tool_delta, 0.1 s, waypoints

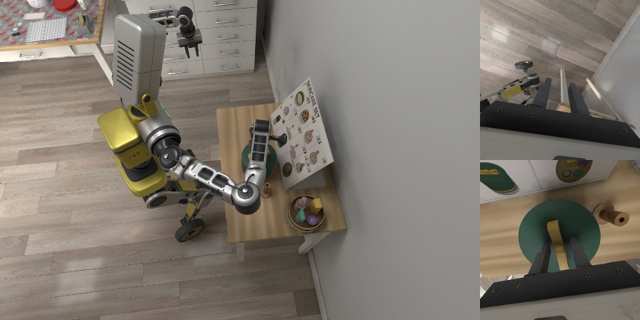R 73 1079 579, 0 100 0, 16 0 -99, 39. L -246 1010 1115, 0 100 0, 96 0 27, 34. Base. Camera 1200, -1 89 46, 100 1 0

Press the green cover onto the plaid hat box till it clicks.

R500500500500499498461 L500500500500501499500 B500500500
